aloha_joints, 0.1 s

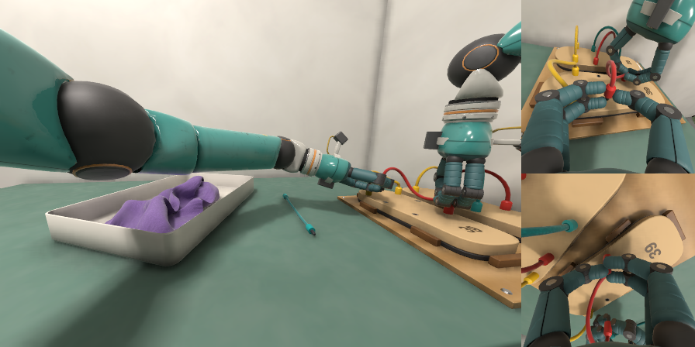R joints 113 80 -99 99 102 -71 -112, 517 -316 40, 2 0 -100, -88 48 -2, 0, tips 0 -8 127, 12 2 128, -12 4 129. L joints 91 12 -57 42 -44 52 -160, 568 -237 63, -11 -95 -28, -97 5 22, 7, tips 0 14 130, 12 -11 131, -12 -9 131. Torso joints 423. Base. Camera 193 6 162, 98 5 -20, 6 -100 0
[1.590, 0.203, -0.991, 0.725, -0.775, 0.904, -2.787, 0.06, 0.000, 0.014, 0.130, 0.012, -0.011, 0.131, -0.012, -0.009, 0.131, 1.968, 1.395, -1.727, 1.724, 1.778, -1.247, -1.946, 0.00, 0.000, -0.008, 0.127, 0.012, 0.002, 0.128, -0.012, 0.004, 0.129, 0.423, 0.000, 0.000, 0.000]

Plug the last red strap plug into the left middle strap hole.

[1.599, 0.199, -0.989, 0.712, -0.774, 0.910, -2.788, 0.03, 0.000, 0.013, 0.129, 0.012, -0.008, 0.129, -0.012, -0.007, 0.130, 1.955, 1.389, -1.732, 1.718, 1.781, -1.239, -1.954, 0.00, 0.000, -0.001, 0.125, 0.012, -0.003, 0.127, -0.012, -0.002, 0.127, 0.422, 0.000, 0.000, 0.000]
